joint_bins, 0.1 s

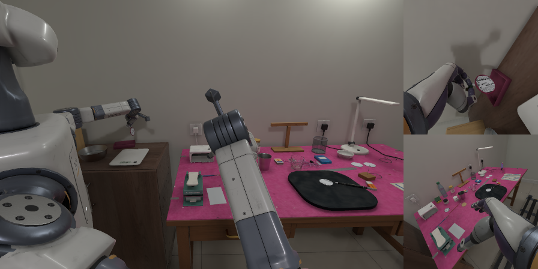R joints 56 41 -34 129 -123 79 -92, 508 -66 305, 10 74 -67, 99 -11 2, 96, tips 15 -12 123, 21 106 124, 4 106 125, -13 107 122, -28 104 102. L joints 48 87 -46 75 34 -80 34, 395 813 196, -44 42 -79, -59 -80 -9, 0, tips 18 -35 106, 19 -56 107, 7 -43 67, -10 -42 60, -21 -41 55. Torso joints 605. Base. Camera 167 -474 533, 50 81 -32, 85 -53 -3

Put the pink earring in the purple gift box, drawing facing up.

128 128 128 128 128 128 128 255 128 128 128 128 128 128 128 128 128 128 128 128 128 128 128 127 123 128 116 124 131 130 0 128 128 128 128 128 128 128 128 128 128 128 128 128 128 128 128 128 128 128
